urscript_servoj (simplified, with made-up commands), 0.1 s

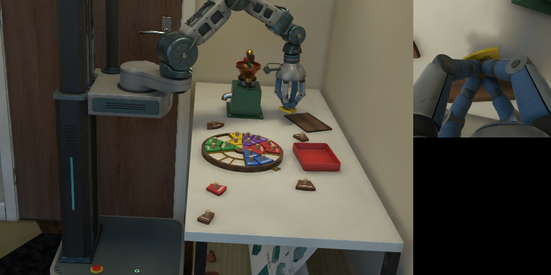R joints 37 -61 39 87 6 51 -40, 617 66 79, 6 -4 -100, 51 86 -1, 7, tips 0 -13 157, 13 0 157, 0 13 157, -13 0 158. Torso joints 590. Base. Camera 249 -1911 783, 3 92 -40, 100 -1 6
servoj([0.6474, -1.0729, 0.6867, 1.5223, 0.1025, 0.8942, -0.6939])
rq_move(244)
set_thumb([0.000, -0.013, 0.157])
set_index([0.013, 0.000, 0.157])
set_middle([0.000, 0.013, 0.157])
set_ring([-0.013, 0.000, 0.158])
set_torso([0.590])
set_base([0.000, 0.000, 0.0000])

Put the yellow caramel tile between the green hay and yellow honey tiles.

servoj([0.7742, -1.1491, 0.5811, 1.6989, 0.1006, 0.8461, -0.4865])
rq_move(255)
set_thumb([0.000, -0.001, 0.151])
set_index([-0.005, 0.000, 0.147])
set_middle([0.000, -0.004, 0.147])
set_ring([0.006, 0.000, 0.147])
set_base([0.000, 0.000, -0.0001])
